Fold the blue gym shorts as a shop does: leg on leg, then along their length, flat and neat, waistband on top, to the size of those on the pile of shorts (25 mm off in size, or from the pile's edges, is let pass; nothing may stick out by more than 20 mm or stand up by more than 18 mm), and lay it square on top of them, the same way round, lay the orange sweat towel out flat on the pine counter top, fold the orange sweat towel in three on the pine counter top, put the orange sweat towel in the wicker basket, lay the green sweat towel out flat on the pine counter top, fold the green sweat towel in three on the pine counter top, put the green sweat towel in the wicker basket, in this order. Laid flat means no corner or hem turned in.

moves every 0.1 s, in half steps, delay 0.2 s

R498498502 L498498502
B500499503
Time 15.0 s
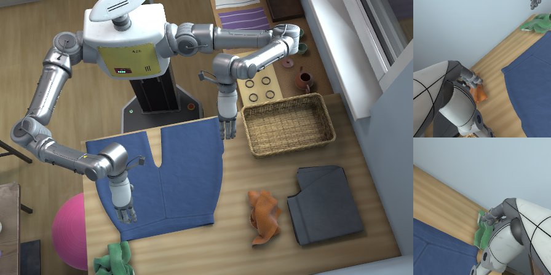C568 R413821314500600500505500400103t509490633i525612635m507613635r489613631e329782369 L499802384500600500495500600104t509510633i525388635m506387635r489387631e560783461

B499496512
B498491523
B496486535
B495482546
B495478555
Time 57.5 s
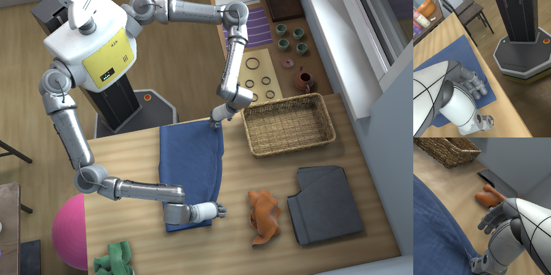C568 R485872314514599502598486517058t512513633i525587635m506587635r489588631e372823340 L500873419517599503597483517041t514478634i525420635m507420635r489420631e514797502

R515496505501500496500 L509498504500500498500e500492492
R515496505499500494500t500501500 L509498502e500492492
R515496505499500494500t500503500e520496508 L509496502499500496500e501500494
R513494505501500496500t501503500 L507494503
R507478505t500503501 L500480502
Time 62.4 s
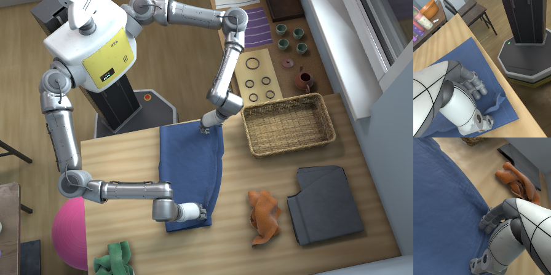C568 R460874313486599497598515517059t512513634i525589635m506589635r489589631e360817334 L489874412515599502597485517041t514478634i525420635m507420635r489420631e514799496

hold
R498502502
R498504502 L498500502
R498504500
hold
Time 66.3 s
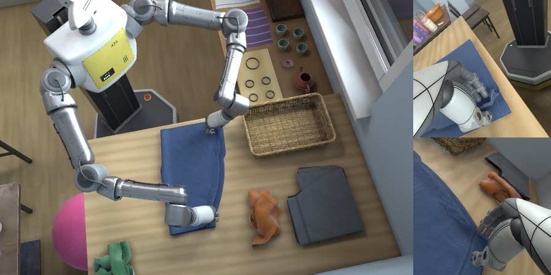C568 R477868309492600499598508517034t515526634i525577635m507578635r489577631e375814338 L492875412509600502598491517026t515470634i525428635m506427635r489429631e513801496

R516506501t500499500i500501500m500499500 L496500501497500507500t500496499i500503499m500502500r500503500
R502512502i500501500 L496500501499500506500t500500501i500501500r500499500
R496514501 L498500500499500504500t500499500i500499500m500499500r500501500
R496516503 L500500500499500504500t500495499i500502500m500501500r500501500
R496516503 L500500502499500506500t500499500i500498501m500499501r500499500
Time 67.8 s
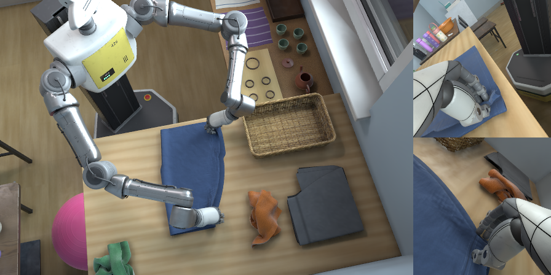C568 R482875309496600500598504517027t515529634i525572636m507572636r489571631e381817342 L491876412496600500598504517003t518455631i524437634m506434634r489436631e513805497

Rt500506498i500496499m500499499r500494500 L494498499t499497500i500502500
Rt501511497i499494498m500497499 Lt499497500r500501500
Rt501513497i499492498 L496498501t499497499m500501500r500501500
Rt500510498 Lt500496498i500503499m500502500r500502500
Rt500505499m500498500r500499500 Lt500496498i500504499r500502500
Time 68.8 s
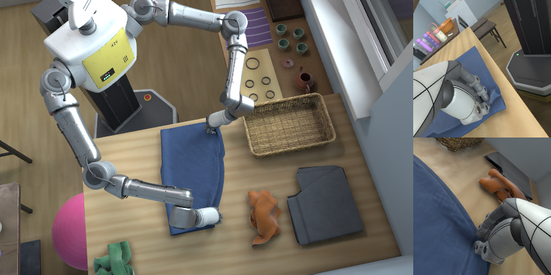C568 R482875309496600500598504517003t518543631i524561633m507565634r489563631e381818342 L491876412496600500598504517000t518454632i524439634m506437634r489439631e513805497

Rt499504499i500497499m500498500r500498500 Lt500495498i499504499m500502500
Rt499503499 Lt500495499
Rt499504499 Lt500495499
Rt499504499i500496499m500499500r500499500 Lt500494498r500501500
Rt499504499m500499500 Lt500494498i500505499m500502500
Rt499504499r500499500 Lt500494497i500506498r500502500
Rt500505499i499496499m500498500r500498500 Lt500494498m500502499
Rt500505498 Lt500493498m500502499
Rt500505498 Lt500493498
Rt500505498i499495499m500498500r500499500 Lt500493497
Rt500506498 Lt500493497
Rt500506499 Lt500493497
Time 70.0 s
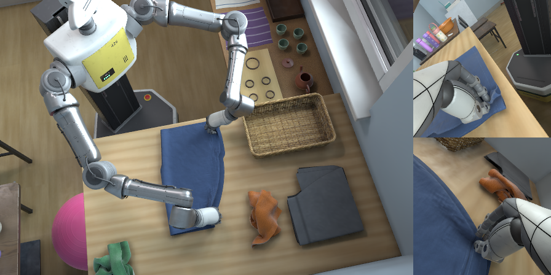C568 R482875309496600500598504517000t518544632i524560635m507560634r489558632e381818342 L491876412496600500598504517000t518454632i525439635m506439634r489442631e513805497

R496498501t500506498i500495498r500499500 Lt500493497
R496492501t500507498i500494498 L498492500t500493497
R498488500t500507497m500498499r500498500 L498484500t500493498
R498484500t500507497 L498478500t500493498
R498484500t500507498 L498478500t500493498
R498482500t500507498 L498480500t500493497
R498484500t500507498 L500480500t500493497e501488494
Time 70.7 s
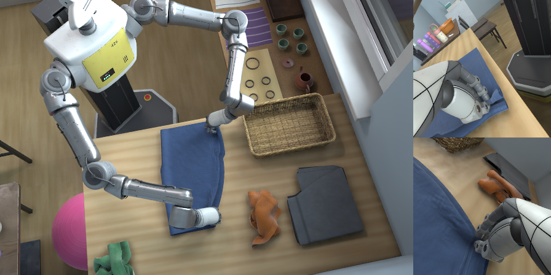C568 R482873308496600500598504517000t518544632i525559635m507560634r489556632e381817342 L491872412496600500598504517000t518453632i525439635m506439634r489442631e513804497

R500488498t500507498 L502484502t500493497
R500490498t500507498 L506488501t500493497
R502492500t500507498 L506490501t500493498
R502494500t500507497 L509490502t500493498
R502494498t500507497i498493498m500498500 L509492502t500493498
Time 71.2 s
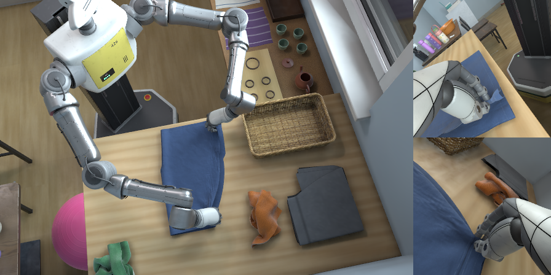C568 R482870308496600500598504517000t518545633i525560635m507560634r489556632e381815341 L492869412496600500598504517000t518453632i525439635m506439634r489442631e513801497

R502492498t500507497 L507492503t500493497
R502492498t500508498 L506492501t500493497m500502499
R500494498t500508497 L508490500t500493497
R502494498t500509497m500498499r500499500 L508490500t500493497
R502494498t500509497 L509492502t500493497
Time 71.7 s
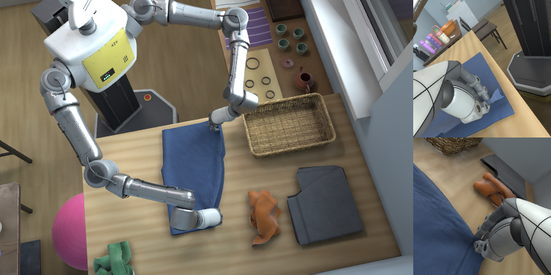C568 R483869306496600500598504517000t518544633i524559635m507559635r489556632e384814342 L494867412496600500598504517000t518453632i525439635m507439634r489442631e514800497

Rt500509497 L505494503t500493497
Rt500509497 Lt500493498
Rt500509497 Lt500493498
Rt500509497 Lt500493497
Rt500509497i499493497 Lt500493497
Rt500509497 Lt500493497
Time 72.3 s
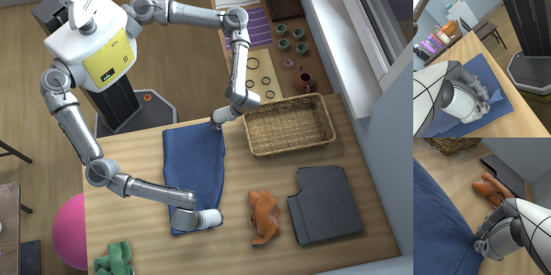C568 R484869306496600500598504517000t518544633i524559635m507559634r489555632e385813343 L496866412496600500598504517000t518453632i525438635m507439634r489442631e514800497

Rt500509497 L498502500t500493498
R496502503t500509497 L498508500t500493497
R498508502t500508497 L498514502t500493497
R498510502t500508497 L498516502t500493497
R498508502t500508497 L498516500t500493497
R496506503t500508497 L496514501t500493498
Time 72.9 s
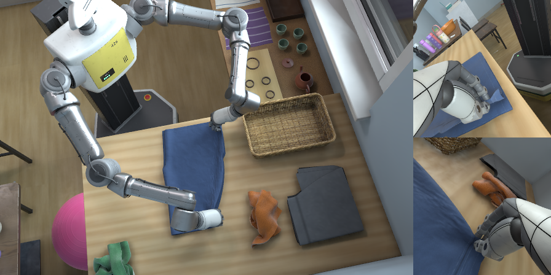C568 R484870306496600500598504517000t518545633i525560635m507559634r489555632e386813343 L496868412496600500598504517000t518453632i525439635m507439634r489442631e513801497

R496508503t500508497 L496514501t500493498
R496508503t500508497 L498514502t500493498
R498508502t500508497 L498516502t500493497
R498508502t500508497 L498516502t500493497
R498506502500500498500t500508497i499493498 L498512500500500498500t500494498e498502490
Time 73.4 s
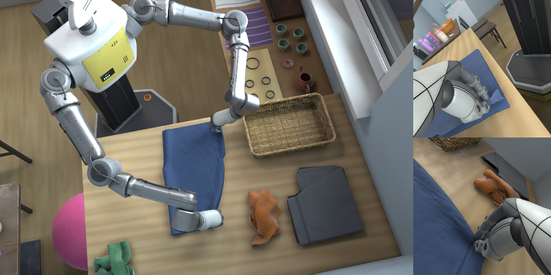C568 R484873306496600500598504517000t518545633i525560635m507559634r489555632e387815344 L496873412496600500598504517000t518453633i525439635m507439634r489442631e513804497

R501502504501500494500t500503499i499497499m500499500r500503500 L500504500499502494500t499499500i499503499m500501500r500498500
R503498505502500491500t499495501i500502500m500503501r500508500 L502500502500502492500t498507501i500498500m500497500r500494500
R501496504502500489500t499492501i500505500m500505501r500508499 L503498504500500492500t498510502i500497501m500496501r500493500
R501496504500500492500t499493501r500507500 L502496502500500492500t498510502i500496501r500494500
R503496504500500492500t499491501i500506500m500506500r500507500 L502496502502500491500t499508501i500495501m500496501r500495500
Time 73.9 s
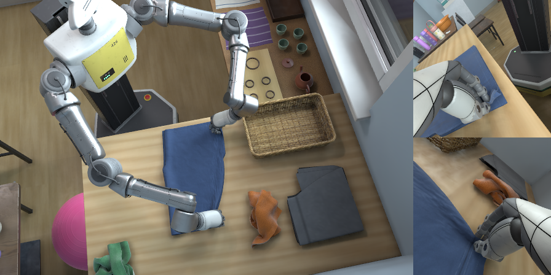C568 R486874306502600501599498517004t517541634i525561635m507562635r489561631e385817344 L496875412501600500599499517005t517458633i525437635m507437635r489438631e513803496

R503496504502500491500t499495501i500502500m500502500r500503500 L502496502502500491500t499504500i500497500
R500496502502502491500t499495500i500504500m500504500r500505500 L504496501500500492500t499505500i500496500m500495500r500495500
R500496502500502492500t500499500i500502500m500502500r500502500 L504496501500500492500t500501500i500499500m500499500r500499500
R501496504500500492500t499496499i500505500m500505500r500505500 L503496504502500491500t499503500i500496500m500496500r500496500
R503496504502500491500t500498500i500502500m500502500r500502500 L503496504502500491500i500498500m500499500r500499500
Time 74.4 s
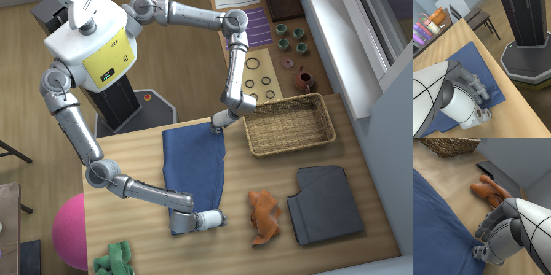C568 R487874306509600501598491516019t516533634i525567635m507568635r489568631e383819343 L498874412508600501598492517019t516467634i525432636m507431635r489431631e513801496

R503496504502500489500t499495500i500505500m500504500r500504500e502500500 L502496502502500491500t499505500i500495500m500495500r500495500
R503496504500500490500t500498500i500502500m500502500 L502496502500500492500t500501500i500499500m500499500r500499500
R501494504500500492500t499495500i500505500m500505500r500505500 L502496502500500492500t499504500i500496500m500496500r500496500
R501496504502500491500t500498500i500502500m500502500r500502500 L502496502500500492500t500501500i500499500m500499500r500499500
R501494504502500491500t499494500i500505500m500505500r500505500 L502496502502500491500t499505500i500496500m500495500r500495500
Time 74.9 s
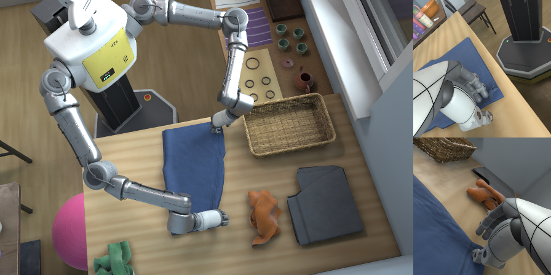C568 R489873307517599502597483516028t515528634i525573635m507573635r489573631e380820343 L500874412516599502597484517026t515471634i525428636m507428635r489428631e514799496

R503496504501500494500t499495500i500506500m500506500r500505500 L505496503502500491500t499506500i500494500m500494500r500493500
R505496503t499495500i500505500 L505496503m500494500r500494500
R507496505t500498500 L509496504
R509496506 L511496504
R509496506 L509496504
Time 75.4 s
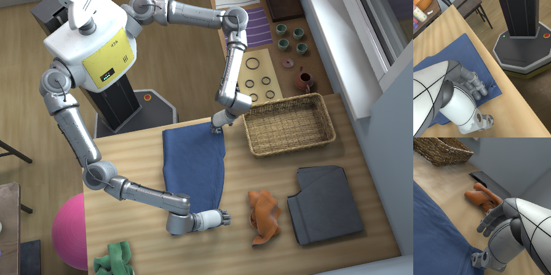C568 R490873307521598503596479516042t514522634i525579635m507580635r489579631e380821343 L501873413521598504596479516040t514477634i525421636m507421636r489420631e514798496

R509496504 L509498502
R505490503 L507492503
R500480502 L502480502
R498470502 L498468500
R496466503t500501500 L498466500
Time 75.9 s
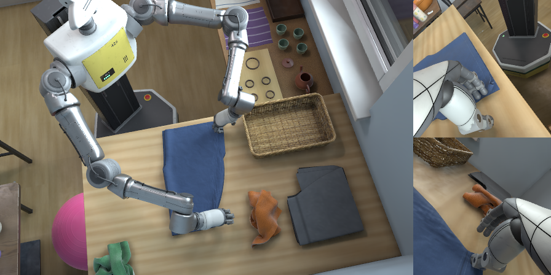C568 R493872307521598503596479516042t514521634i525580635m507580635r489580631e384820344 L504872413521598504596479516041t514478634i525421636m507420636r489420631e514798496

R496464503 L498466502
R496466503 L498468502e501480494
R496472503 L498474500
L498484500
R498492500
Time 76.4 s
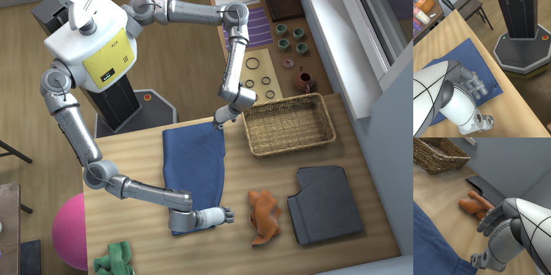C568 R493864308521598503596479516042t514522634i525580635m507580635r489580631e382817342 L504864413521598503596479516041t514478634i525421636m507420636r489420631e514793497

hold
hold
R496498503 L486504503
L473508508498500502500
L467510509
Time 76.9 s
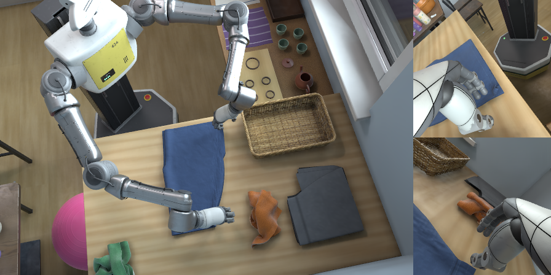C568 R493863307521598503596479516042t514522634i525580635m507580635r489580631e382817342 L503863413521598504596479516041t514478634i525421636m507420636r489420631e514792497

L469510510
L469512510
L469512508
L469512508500500502500
L471512508
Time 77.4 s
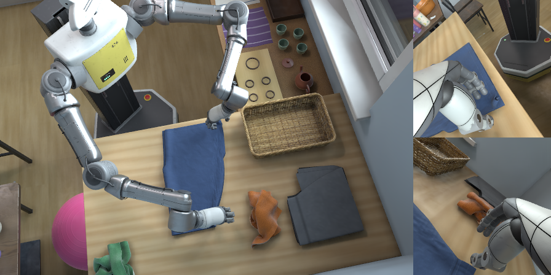C568 R493863307521598503596479516042t514522634i525580635m507580635r489580631e382817342 L496866415520598503597480516041t514478634i525421636m507420636r489420631e514793499

L483512508
L493514506
L500516502
L502516502
L500516502
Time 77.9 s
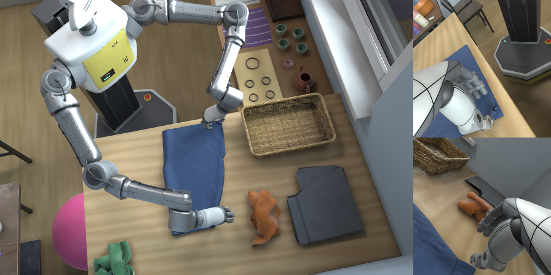C568 R493863307521598503596479516042t514522634i525580635m507580635r489580631e382817342 L492871417519598503597480516041t514478634i525421636m507420636r489420631e514796500

L500514502
L507508503
L511502504
L513500505
L513500505
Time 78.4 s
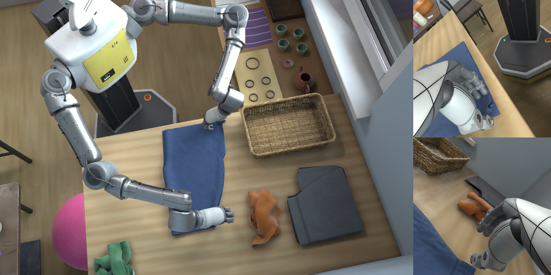C568 R493863307521598503596479516042t514522634i525580635m507580635r489580631e382817342 L494874417519598503597481516041t514478634i525420636m507420636r489420631e514798500

L511500504e500498498
L511500504e500498498
L513498503e500500498
L513500505e500504498
L513500505e500502498
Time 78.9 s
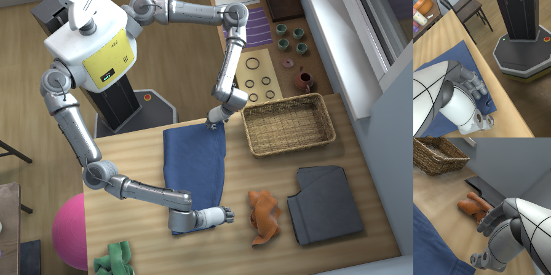C568 R493863307521598503596479516042t514522634i525580635m507580635r489580631e382817342 L497874418519598503597481517041t514478634i525420636m507420636r489420631e514798501

L511500506e500502498
L511500504e500504498
L511500504i500502499e500504498
L509502504e499504496
L505502503e499504496
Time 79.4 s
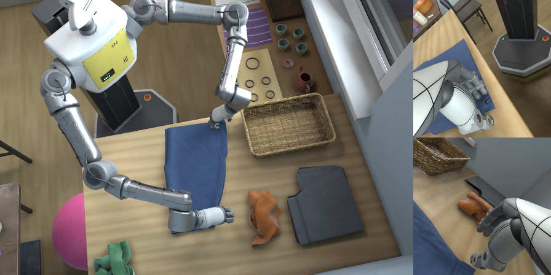C568 R493863307521598503596479516042t514522634i525580635m507580635r489580631e382817342 L500874419519598503597481517041t514478634i525420636m507420636r489420631e514798502

L502502502e499504494
Le499506494
L500502502
L500500502
L498488500i500501501
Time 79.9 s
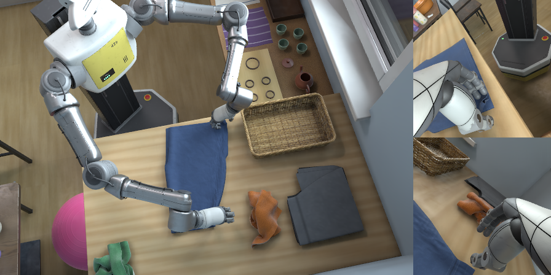C568 R493863307521598503596479516042t514522634i525580635m507580635r489580631e382817342 L501874419519598503597481517041t514478634i525421635m507420635r489420631e514798502

L496474501
L496466501i500500501
L496462501
L496462501i500499500
L494464499e501478494
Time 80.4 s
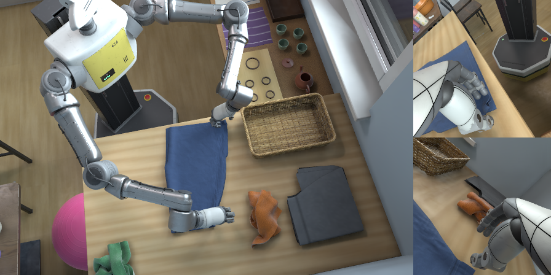C568 R493863307521598503596479516042t514522634i525580635m507580635r489580631e382817342 L501868419519598503597480517041t514478634i525421636m507420635r489420631e515795503

L494466499
L496466501
L498478500
L498492500
hold
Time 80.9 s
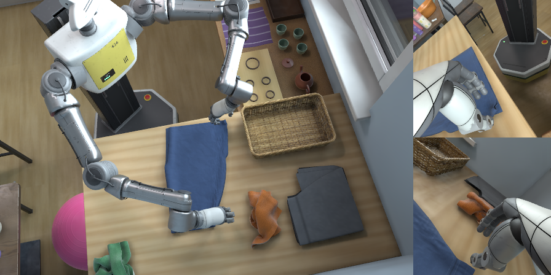C568 R493863307521598503596479516042t514522634i525580635m507580635r489580631e382817342 L501860419519598503597480516041t514478634i525421636m507420635r489420631e515790503

hold
L500504500t501495500i500505500m500504500r500503500
L502510500500500498500t501492500i500508500m500507500r500507500
L504512499501500496500t502489500i500511500m500510500r500510500
L505512497t501495500i500506500m500505500r500510500
L504512497t501496500i500506500m500506500r500505500
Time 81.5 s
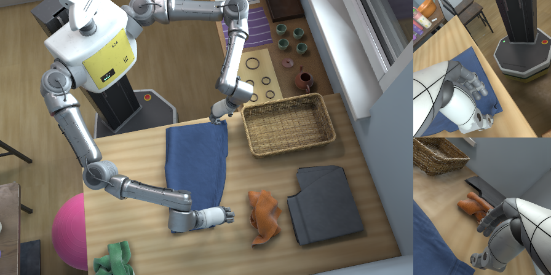C568 R493863307521598503596479516042t514522634i525580635m507580635r489580631e382817342 L501862419520598503597480516031t515473634i525426636m507425636r489424631e515791503

L504512497500500498500t500499499i500503499m500501499r500503500
L504512497501500496500t500494498i500505498m500503499
L504512497501500496500t500498500i500501500m500502500
L504512497499500496500t500498500i500502500m500501500r500501500
L504512499t500495499i499503500m500502500
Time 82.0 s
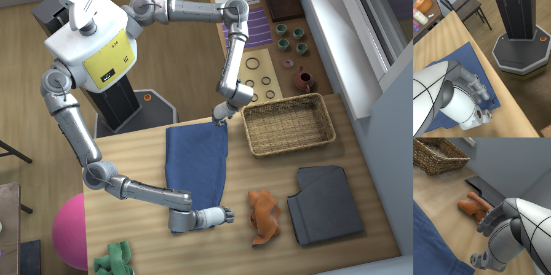C568 R493863307521598503596479516042t514522634i525580635m507580635r489580631e382817342 L503866417523597504596477516016t516465633i525435634m507431635r489432631e515793501

L502512500500500498500t500501500i500499500m500501500
L502512500
L500512500
L500512502t500501501
L500512502
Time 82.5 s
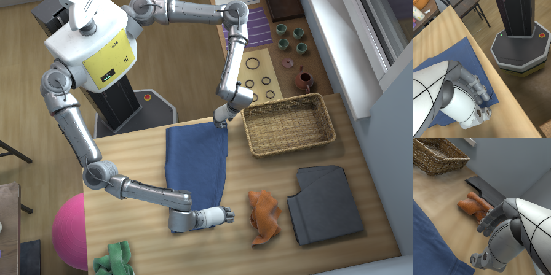C568 R493863307521598503596479516042t514522634i525580635m507580635r489580631e382817342 L504869417524597504596476516014t516464634i525435635m507433635r489433631e514794500

L500514502
L500514502
L500512500
L500506500
hold
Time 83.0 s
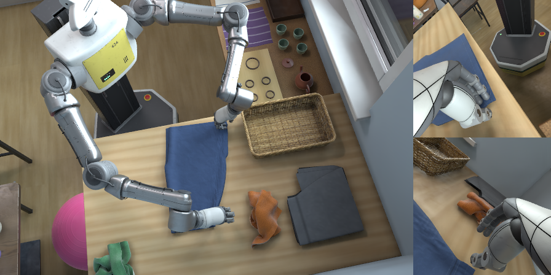C568 R493863307521598503596479516042t514522634i525580635m507580635r489580631e382817342 L505873417524597504596476516015t516465634i525434635m507433635r489433631e514797500

hold
hold
L498500502
L498502502
L498504500
L500504500
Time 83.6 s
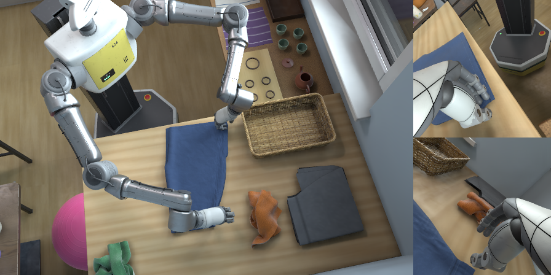C568 R493863307521598503596479516042t514522634i525580635m507580635r489580631e382817342 L505874417524597504596476516015t516465634i525434635m507433635r489433631e514798500

hold
L498502502
L500504502
L500506502i500499501
hold
Li500498501
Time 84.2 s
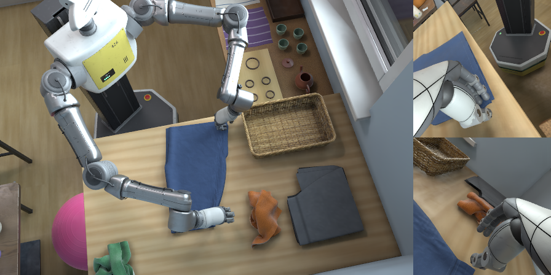C568 R493863307521598503596479516042t514522634i525580635m507580635r489580631e382817342 L505875417524597504596476516015t516465634i525434635m507434635r489433631e514798500

L502506502i500497501m500499501
L502508502
Li500496501
hold
hold
Li501495502m500498501
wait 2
L496490501t500503500i501491501m500495501r500497500
L494478501t499506500i500486501m500491501r500494500
L492470500t498509500i500483500m500488500r500490500
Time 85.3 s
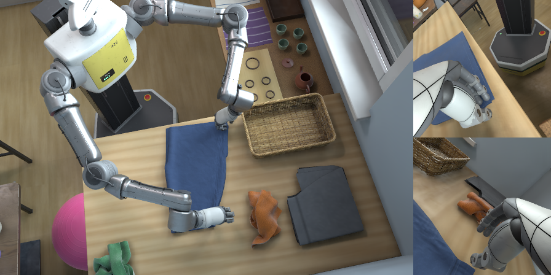C568 R493863307521598503596479516042t514522634i525580635m507580635r489580631e382817342 L505875417524597504596476516015t516465634i525435636m506434635r489433631e514798499

L488464500t498510500i499489499m500491499r500490500
L488462500i500498499m500496499
L490462500i500503500r500497500
L489464498
L489466498i500502500
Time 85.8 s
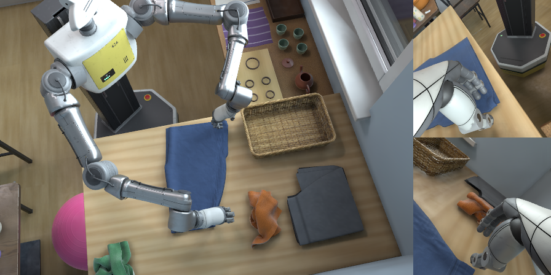C568 R493863307521598503596479516042t514522634i525580635m507580635r489580631e382817342 L503867417524597504596475516041t514477635i525419635m507421635r489421631e514795500

L494478501
hold
L498498500
hold
hold
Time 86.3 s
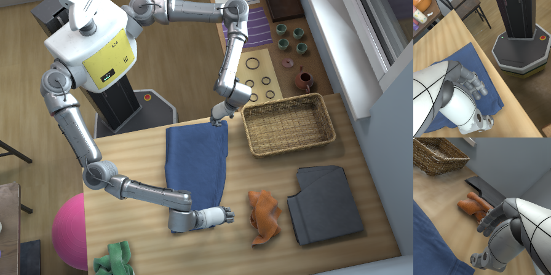C568 R493863307521598503596479516042t514522634i525580635m507580635r489580631e382817342 L502861417524597504596475516040t514478635i525422636m507421635r489421631e515791501

hold
B500502497
L498498502 B502509488
B504519475
B506530462
B507539452
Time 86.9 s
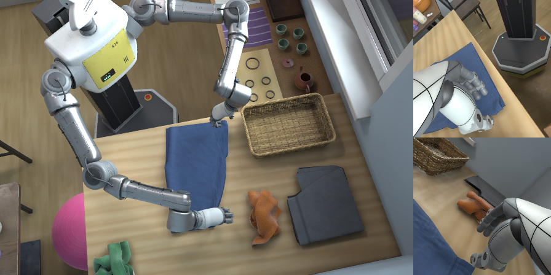C568 R491863306521598503597478515042t514522634i525580635m507580635r489580631e381817342 L502861415524597504596475515040t514478635i525422636m507421635r489421631e516792499

B509547442
B511552433
B513556427
B514559424
B514560423
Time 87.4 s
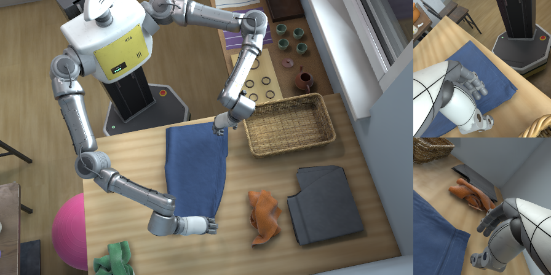C568 R475862297521598499598479496042t514522634i525580635m507580635r489580631e373817353 L505861402524597499597476497040t514478635i525422636m507421635r489421631e535792482

B513558424
B513556427
B511551434
B510545442
B508536453
